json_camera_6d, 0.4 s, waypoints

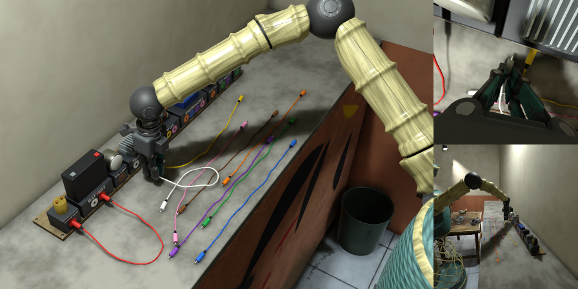R -175 69 1385, -2 74 68, 54 -56 62, 10. Base. Camera 2053, 0 -74 -67
{"arm": {"position": [-0.175, 0.069, 1.385], "rotation": [-0.839, -0.378, 0.391, 0.544, -0.562, 0.624], "gripper": 0.010}, "base": [0.000, 0.000, 0.000]}

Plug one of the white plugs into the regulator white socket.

{"arm": {"position": [-0.189, 0.063, 1.393], "rotation": [-0.839, -0.378, 0.391, 0.544, -0.561, 0.624], "gripper": 0.000}, "base": [0.000, 0.000, 0.000]}
